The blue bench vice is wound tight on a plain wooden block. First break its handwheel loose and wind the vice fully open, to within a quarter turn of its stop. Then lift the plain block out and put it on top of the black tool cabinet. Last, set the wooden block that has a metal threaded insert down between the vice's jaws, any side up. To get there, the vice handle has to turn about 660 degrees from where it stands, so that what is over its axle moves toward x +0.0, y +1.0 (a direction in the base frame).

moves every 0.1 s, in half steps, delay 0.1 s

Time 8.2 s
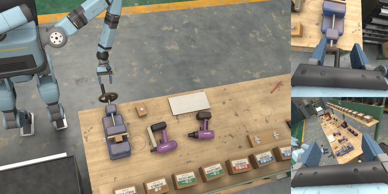C563 R359762390599507487486511401094e278842353 L497913464518556419402500478056e504804555

L477562549508494501500
L483544535504496502500
L491522519
L498506507503500500500
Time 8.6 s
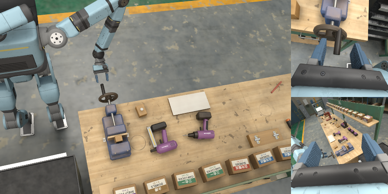C563 R359762390599507487486511401094e278842353 L492927475521561423403500474056e510811549

hold
hold
L503520488
L507542475
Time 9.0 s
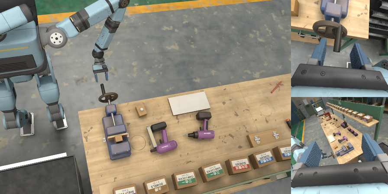C563 R359762390599507487486511401094e278842353 L491928476520562424403500474056e511811549

L509554469
L511556467
L508550470
L505540476
